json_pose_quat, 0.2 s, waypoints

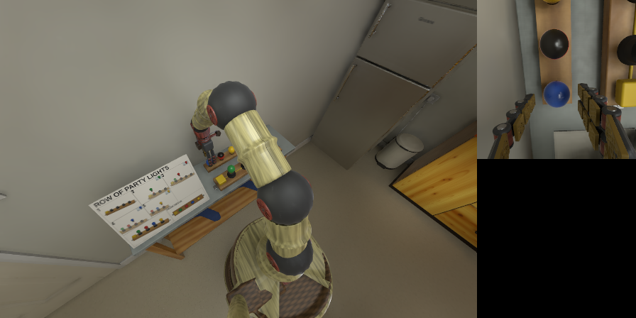R 627 62 96, 0 0 -100, -99 -17 0, 64. Camera 43 161 923, 50 -25 -83, -44 -90 0
{"arm": {"position": [0.627, 0.062, 0.096], "rotation": [0.001, 0.765, -0.644, 0.001], "gripper": 0.064}}

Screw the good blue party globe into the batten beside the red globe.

{"arm": {"position": [0.627, 0.062, 0.074], "rotation": [0.000, 0.765, -0.644, 0.002]}}
